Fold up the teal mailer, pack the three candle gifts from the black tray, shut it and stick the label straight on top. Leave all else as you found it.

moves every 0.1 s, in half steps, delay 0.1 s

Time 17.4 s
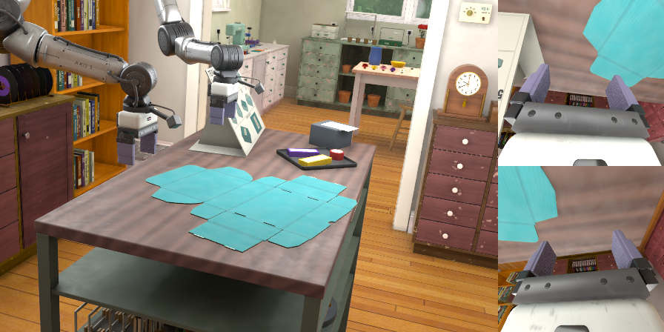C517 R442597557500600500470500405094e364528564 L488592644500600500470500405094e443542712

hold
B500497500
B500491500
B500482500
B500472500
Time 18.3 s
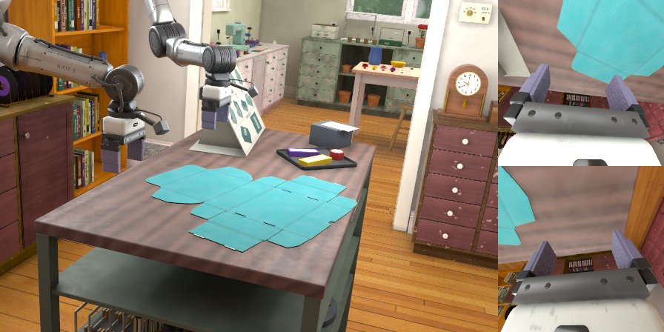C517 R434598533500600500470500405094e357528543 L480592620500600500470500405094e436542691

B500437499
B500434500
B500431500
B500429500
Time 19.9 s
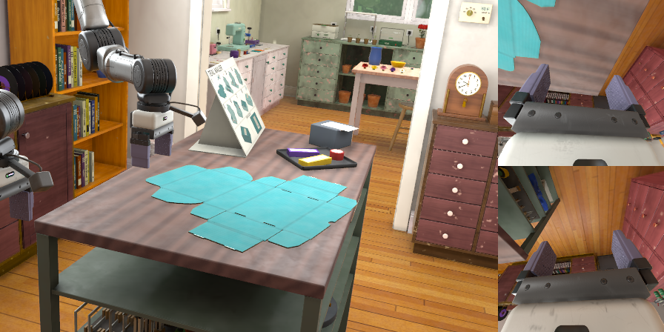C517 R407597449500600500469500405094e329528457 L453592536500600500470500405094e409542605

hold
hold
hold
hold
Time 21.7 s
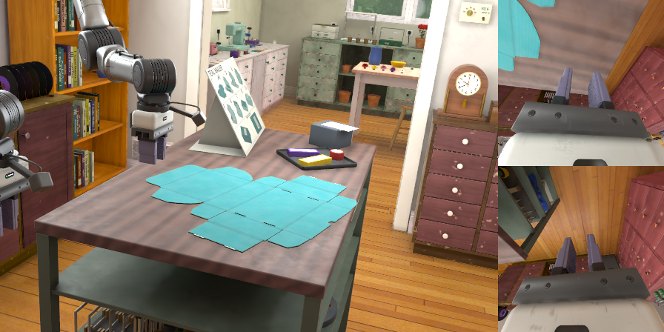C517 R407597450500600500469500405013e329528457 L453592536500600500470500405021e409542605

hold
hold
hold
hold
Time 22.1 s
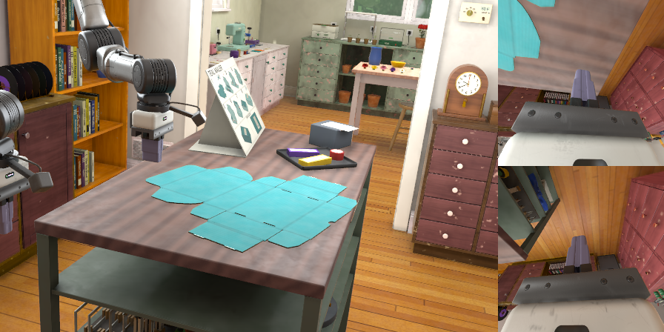C517 R407597450500600500469500405000e329528457 L453592536500600500470500405000e409542605

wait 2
L503498499500504500500
L509496501499512502500e518496510
L515494503496522502500e534492518
L519492508495530504500e544486525
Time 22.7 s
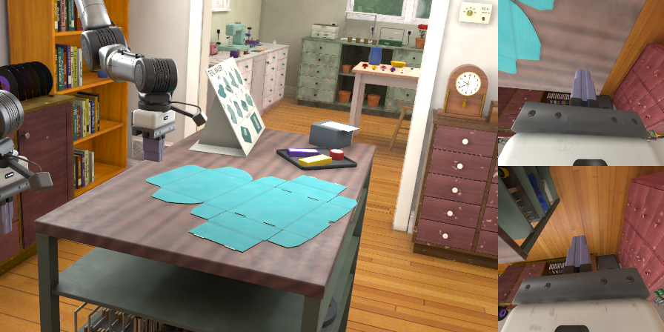C517 R407597450500600500469500405000e329528457 L455591537499600499462499408000e412541607

L523490513496536507500e555480530
L527490518494542508500e563476535
L531488528495546511500e571470541
L534486540495548514500e575462546
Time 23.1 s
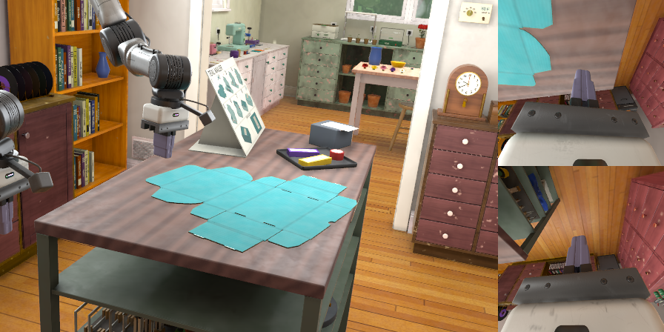C517 R407597450500600500470500405000e329528457 L460589541493600496436493423000e425536614

L537484549494548516500e577454550
L539480557493548517500e578446555
L541476568495544518500e575440558
L541472576494540520500e569436559
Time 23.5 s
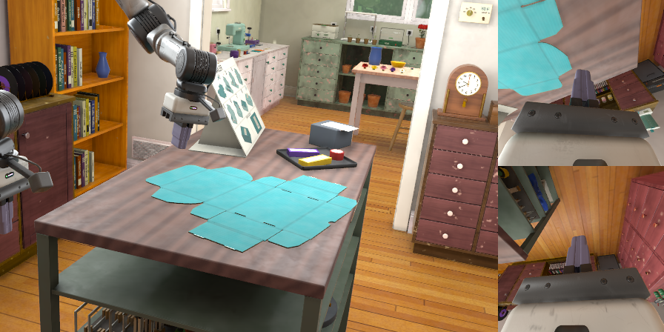C517 R407597450500600500469500405000e329528457 L468585553480598497415481450000e441525626

L541470578493534522500e562434559
L540468580491528520500e555432559
L537464578491522520500e547434556
L534462571489516519500e537438552
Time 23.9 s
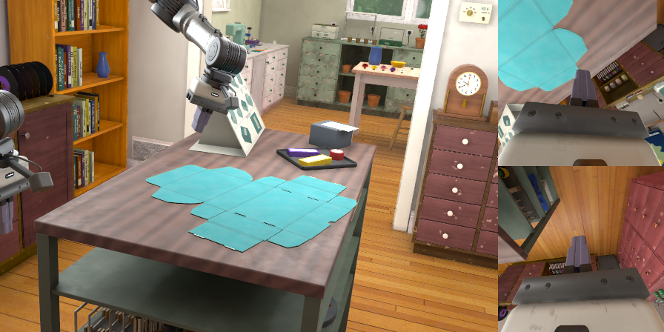C517 R407598450500600500470500405000e329528457 L477577572464593497411464473000e453511639

L530464563489512517500e529446546
L525468556488508514500e521452541
L520474545491504510500e514462533
L515480532493504507500e509472523
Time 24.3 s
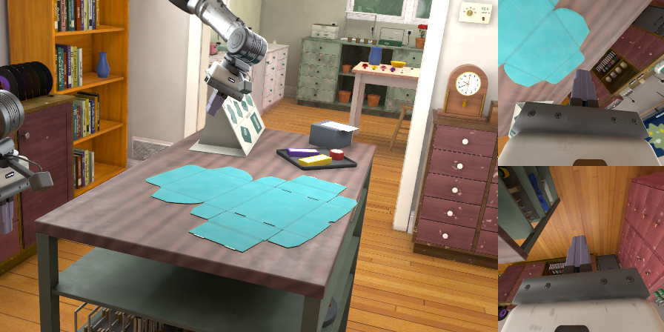C517 R407597450500600500469500405000e329528457 L482571582456589492413455480000e458501648

L509488518495502504500e505484513
L504494508
hold
hold
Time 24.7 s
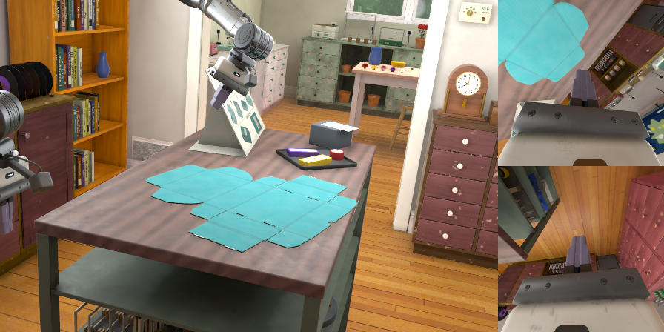C517 R407597450500600500469500405000e329528457 L483569584454588490414453482000e458499650

hold
R502502504
R509506511503500499500
R521512526507498500500
R535516545510496499500e535514512
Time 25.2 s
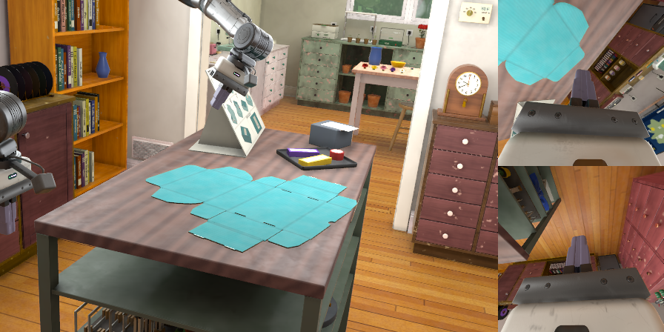C517 R409599452500600502470502405000e331530458 L483569584454588490414453482000e458499649

R551520564512496501500e549518516
R564522580514494500500e565522522
R578522596517490500500e578524528
R589516611517488500500e590520534
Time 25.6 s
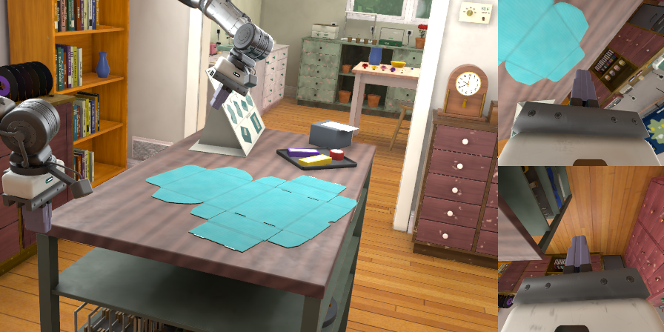C517 R424604472499599514476513404000e344534463 L483569584454588490414453482000e458499650

R599506622517484500500e603514540
R606496629516482501500e615504544
R609486631512478501500e623496547
R609474631508476498500e625484551
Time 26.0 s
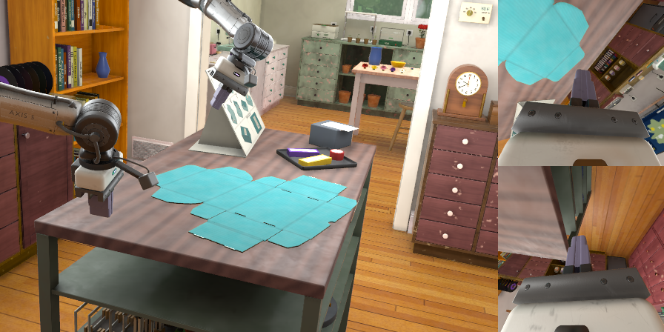C517 R447603500496597523490523403000e368535473 L483569584454588490413453482000e458499650

R606464629504474498500e626472553
R601454619499474497500e623460557
R596446608495476497500e618450558
R589442594491476496500e609442557
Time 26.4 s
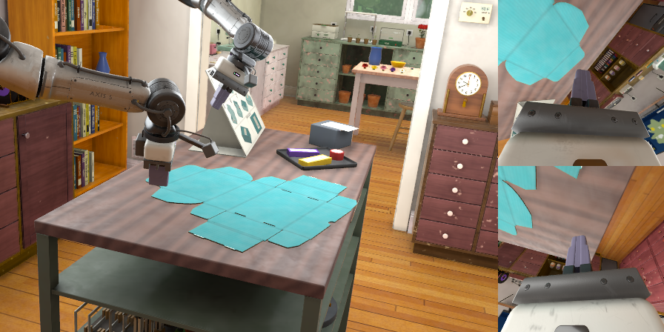C517 R467593524493598521508521403000e394527485 L483569584454588490413453482000e458499649

R583440580489478495500e600438555
R575438568484480494500e586436555
R565438554483484493500e573436549
R556442542486486493500e560440543
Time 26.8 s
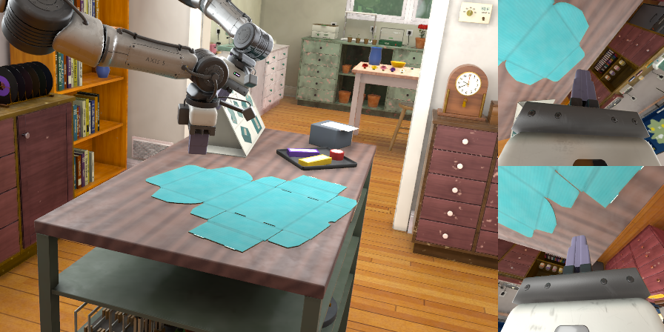C517 R481581537495599510521511403000e413514497 L483569584454588490413453482000e458499650

R548450530486488493500e546446539
R540458522487492494500e535456533
R530468516491494496500e524468526
R516480508495496497500e515482513
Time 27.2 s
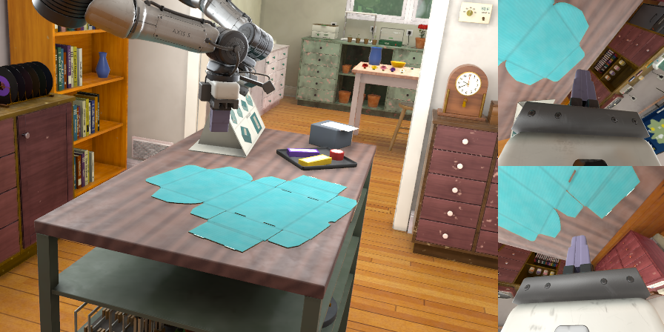C517 R490572543499600501529501404000e421504504 L483569584454588490414453482000e458499650

R507490504497498498500
hold
hold
hold
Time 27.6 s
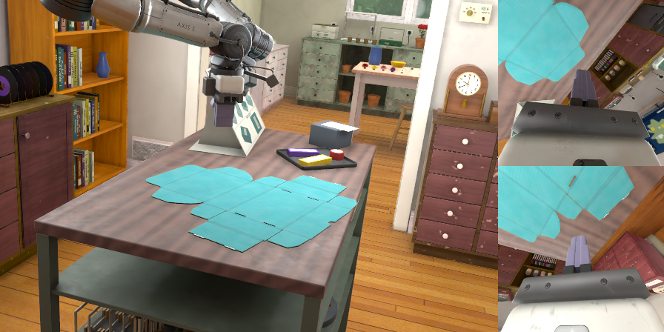C517 R491571543500600500529500404000e422503505 L483569584454588490414453482000e458499650

R500504500 L500504500
R500512500e500510500 L500512500e500512500
R500522500e501524498 L500522500e500524500
R500534500e499536497 L498534499e502534501
R500542500e500542500 L500542500e500542500
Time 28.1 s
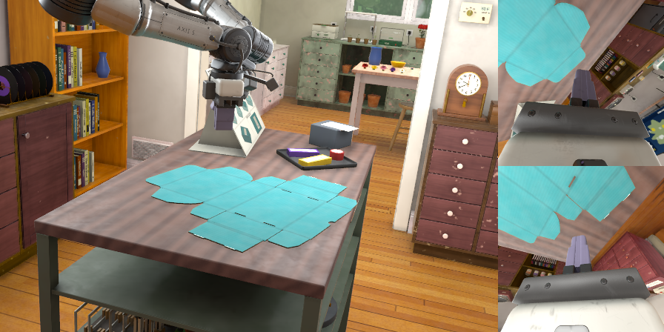C517 R491576543500600500529500404000e422507505 L483574584454588490414453482000e458503649

R500552500e499546504 L500552500e498548496
R500552500e499546504 L500552500e498546496
R500550500e499546502 L500548500e499546497
R500544500e500544500 L502544501e500544500
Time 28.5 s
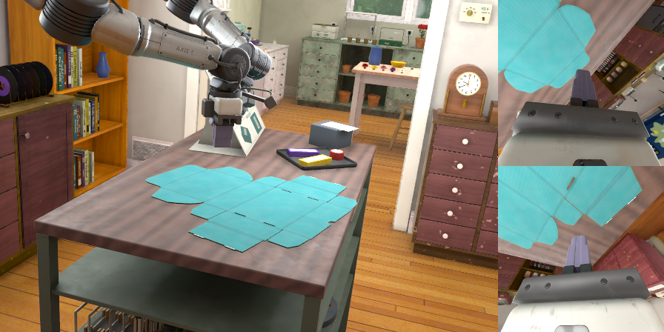C517 R491587543500600500529500404000e422517506 L483585584454588490414453482000e458513649

R500542500e500544500 L500542500e500542500
R500542500e500542500 L500542500e500542500
R500544500e500542500 L500544500e500544500
R500544500e500544500 L500544500e500544500
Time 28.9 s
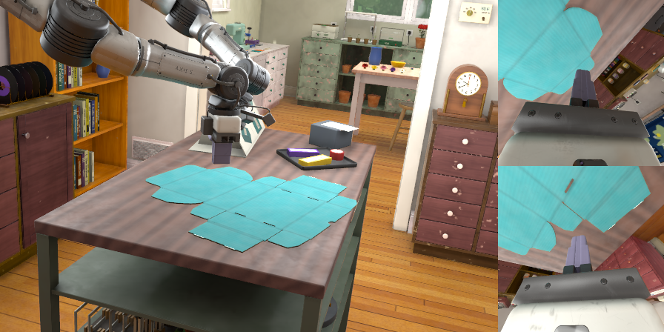C517 R491595543500600500529500404000e422526506 L483593584454588490414453482000e458523649

R500542500e500544500 L500544500e500544500
R500542500e500544500 L500542500e500542500
R500540500e500542500 L500540500e500542500
R500540500e501540498 L500538500e500540500
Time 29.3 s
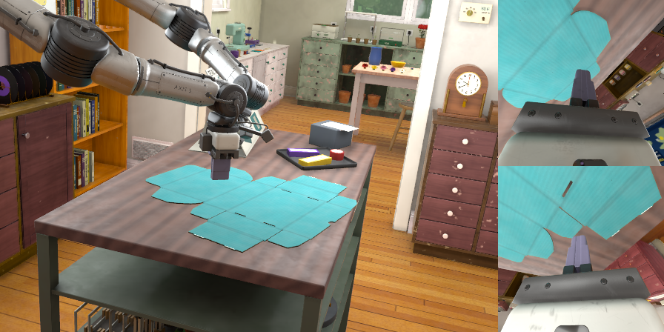C517 R491604543500600500529500404000e422536506 L483602584454588490414453482000e458532649

R500540500e501540498 L500540500e500540500
R500542500e500542500 L500540500e500540500
R500540500e500542500 L500540500e500540500
R500538500e499540497 L500538500e502540501
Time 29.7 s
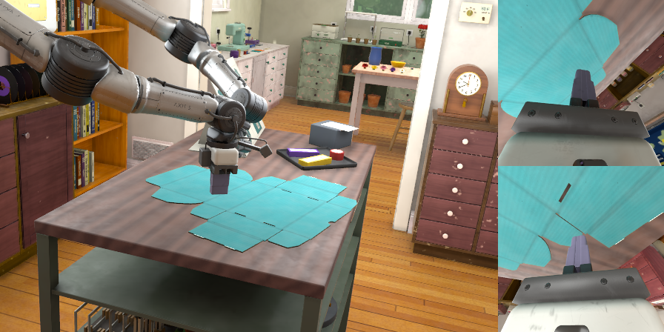C517 R491614543500600500529500404000e422544506 L483612584454588490414453482000e458540649

R500532500e500538493 L500532500e502538504
R500522500e500530493 L500522500e502528504
L500510500
hold
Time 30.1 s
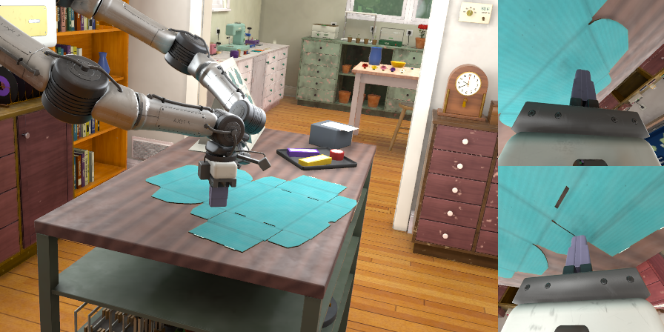C517 R491618543500600500529500404000e422551505 L483617584454588490414453482000e458546650

hold
hold
hold
R500524500 L500530500
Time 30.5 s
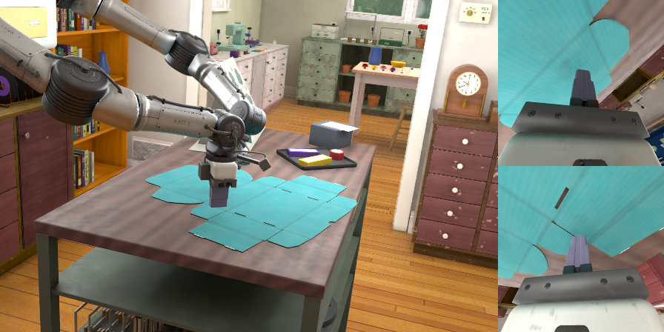C517 R491618543500600500529500404000e422550505 L483617584454588490414453482000e458546650

R502544501 L502556501
R499542502 L499552502
R499526502 L499530502
R503514499 L503514499
